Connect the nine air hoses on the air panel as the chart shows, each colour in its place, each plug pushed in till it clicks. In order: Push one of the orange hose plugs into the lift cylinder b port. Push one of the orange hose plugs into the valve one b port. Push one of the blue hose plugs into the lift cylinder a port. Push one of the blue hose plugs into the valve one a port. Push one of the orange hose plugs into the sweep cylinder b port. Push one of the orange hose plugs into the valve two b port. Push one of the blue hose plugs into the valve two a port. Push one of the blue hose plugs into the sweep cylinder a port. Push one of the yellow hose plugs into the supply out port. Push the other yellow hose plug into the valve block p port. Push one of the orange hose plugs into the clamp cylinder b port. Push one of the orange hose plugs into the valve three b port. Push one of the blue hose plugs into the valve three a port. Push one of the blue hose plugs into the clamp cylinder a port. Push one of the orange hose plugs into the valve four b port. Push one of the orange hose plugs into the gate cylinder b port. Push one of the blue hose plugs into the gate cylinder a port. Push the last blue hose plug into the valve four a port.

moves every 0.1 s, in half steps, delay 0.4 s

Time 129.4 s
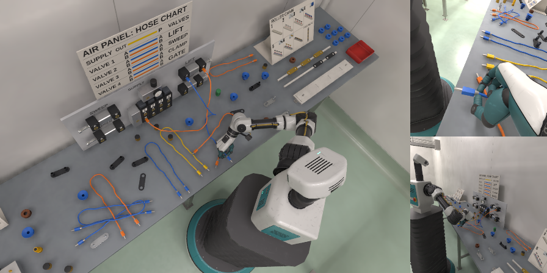C564 R569852386520592468415500447000t518536606i519554608m507545563r490541557l479541551e652779405

R460492477483516504500
R437486461472526506500
R423480453466532504500
R410472444457536503500
R402466441455538499500
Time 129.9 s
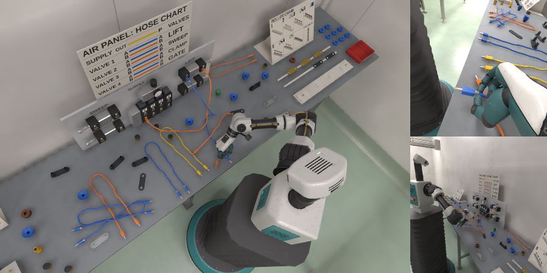C564 R564851383516590460412495453000t518536606i519554608m507545563r490543556l478542551e651783403

R402464441456540495500
R407462444459542490500i501493497
R418462454462546485500t501508496i502492496
R427462465466548483500t501509496i502491495
R438460479469548482500t501511495i502490494
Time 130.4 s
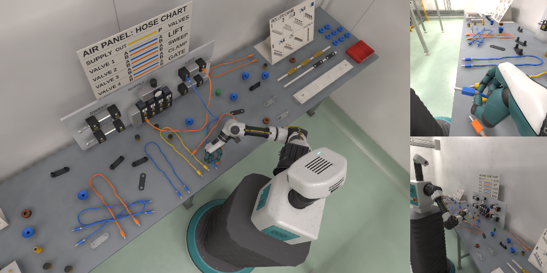C564 R542844369499571429402485486000t518536606i519554608m507545563r490543556l478542551e643801389

R441458488469548482500t501512494i501488493
R446456498467550481500t501513493i501487492
R449456505466550483500
R452454514465548484500
R454452520463548488500
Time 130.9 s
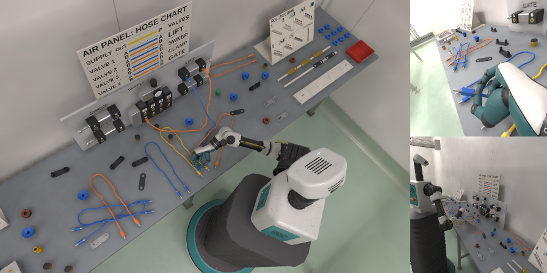C564 R527835363480552417403499523000t518537606i520554608m507545563r490543556l478542551e637812374

R454452527462546489500
R453454532459544490500
R450458537457542489500t501512494i502489493
R447462537454540489500t501513493i502488492
R442466541453538488500t501509495i502491495l500500499
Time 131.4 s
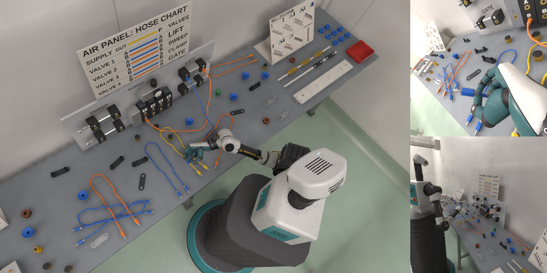C564 R515824367452531418420523556000t518537606i520554608m507545563r490543556l478542551e633817363

R438472543451536487500t501507496i502492496
R434478546450532484500t500506497i500494497m500500499
R429484547449532483500
R425490549451530480500
R422498550451532476500t500508496i500492496
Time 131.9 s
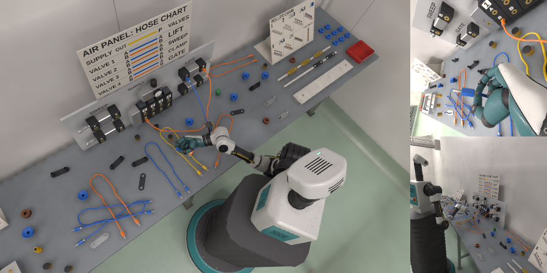C564 R499814378427506432446556563000t519536606i523554608m507545563r490543556l478542550e620820359

R423504552456532472500t500509496i501491495m500500501
R424514555459534468500t501511494i502490494
R432526556468536465500t501512493i502489493
R442536556477538459500t502514492i503488492
R456546553489538455500i501487492
